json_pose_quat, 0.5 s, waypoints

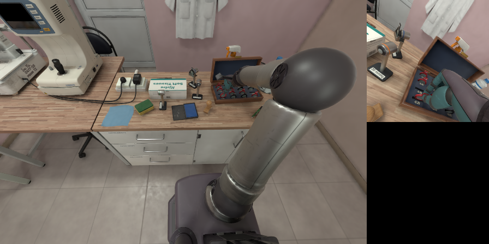R 599 -123 80, 9 3 -100, 99 -12 8, 0, tips 14 39 125, 17 51 126, 7 44 67, -10 41 60, -21 40 54. Base. Head -3 54. Camera 14 149 606, 58 -3 -81, -5 -100 0
{"arm": {"position": [0.599, -0.123, 0.080], "rotation": [0.016, 0.746, 0.665, 0.043], "gripper": 0.000, "thumb": [0.014, 0.039, 0.125], "index": [0.017, 0.051, 0.126], "middle": [0.007, 0.044, 0.067], "ring": [-0.010, 0.041, 0.060], "little": [-0.021, 0.040, 0.054]}, "base": [0.000, 0.000, 0.000], "head": [-0.052, 0.950]}

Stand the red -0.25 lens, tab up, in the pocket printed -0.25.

{"arm": {"position": [0.599, -0.124, 0.060], "rotation": [0.017, 0.746, 0.665, 0.042], "thumb": [0.016, 0.047, 0.123], "index": [0.017, 0.045, 0.123], "little": [-0.021, 0.040, 0.053]}}
